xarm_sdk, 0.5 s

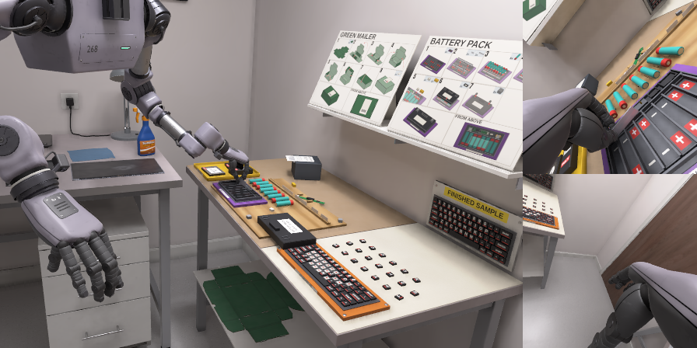R 419 -479 215, 0 0 -100, 100 0 0, 96, tips 15 -12 123, 26 105 124, 5 106 125, -16 106 122, -40 102 103. L 234 499 43, -1 20 -98, -72 -68 -13, 0, tips 15 -43 124, 21 -54 125, 5 -53 126, -12 -43 56, -28 -40 51. Base. Camera 879 -929 593, -35 88 -32, 92 38 6
right.set_servo_cartesian([418.8, -479.1, 215.5, 180.0, 0.0, 90.0])
right.set_gripper_position(850)
right.move_thumb(15.0, -12.0, 123.1)
right.move_index(25.9, 105.4, 124.4)
right.move_middle(5.0, 106.3, 125.3)
right.move_ring(-16.1, 106.2, 121.7)
right.move_little(-39.7, 102.0, 103.2)
left.set_servo_cartesian([233.8, 499.4, 43.3, -172.2, 8.5, -45.5])
left.set_gripper_position(0)
left.move_thumb(14.8, -42.8, 123.7)
left.move_index(21.0, -53.8, 125.0)
left.move_middle(5.0, -53.3, 125.7)
left.move_ring(-11.8, -42.7, 55.7)
left.move_little(-27.8, -40.5, 50.7)
base.move(0.0, 0.0, 0.0)

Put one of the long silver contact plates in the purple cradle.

right.set_servo_cartesian([419.0, -479.3, 215.6, 180.0, 0.0, 90.0])
left.set_servo_cartesian([232.3, 498.6, 41.2, -173.3, 8.4, -47.2])
left.move_thumb(18.0, -62.2, 115.6)
left.move_index(20.0, -43.8, 121.0)
left.move_middle(5.0, -43.4, 120.4)
left.move_ring(-11.6, -42.0, 56.3)
left.move_little(-27.4, -39.8, 51.5)
base.move(-0.1, 0.1, 0.0)
